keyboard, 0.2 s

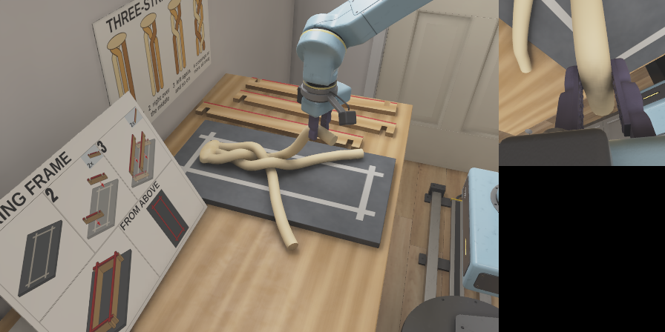R 135 514 770, 1 100 0, 76 -1 65, 23. Base. Camera 687, 0 62 79, 100 0 0

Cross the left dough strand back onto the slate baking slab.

> a11 f30 s28 e12 x2
